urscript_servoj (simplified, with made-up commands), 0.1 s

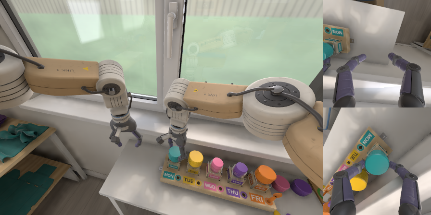R joints 97 -13 -114 54 -73 19 130, 440 -40 134, 0 -1 -100, 88 48 0, 53, tips 0 -35 146, 0 34 146. L joints 107 12 -113 83 -72 18 71, 436 158 183, 0 0 -100, 0 100 0, 54, tips 0 35 146, 0 -35 147. Torso joints 513. Base. Camera 108 5 635, 79 4 -61, 5 -100 0
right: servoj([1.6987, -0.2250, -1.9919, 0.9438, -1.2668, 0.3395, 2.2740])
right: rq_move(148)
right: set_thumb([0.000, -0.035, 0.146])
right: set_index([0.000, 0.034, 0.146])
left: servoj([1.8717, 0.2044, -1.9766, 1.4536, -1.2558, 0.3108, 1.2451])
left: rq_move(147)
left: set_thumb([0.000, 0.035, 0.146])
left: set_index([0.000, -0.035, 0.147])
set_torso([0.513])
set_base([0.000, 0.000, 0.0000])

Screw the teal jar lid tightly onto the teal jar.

right: servoj([1.6976, -0.2339, -2.0017, 0.9242, -1.2656, 0.3537, 2.2579])
right: rq_move(144)
right: set_thumb([0.000, -0.037, 0.146])
right: set_index([0.000, 0.036, 0.146])
left: set_index([0.000, -0.035, 0.146])
set_base([0.000, 0.000, -0.0001])
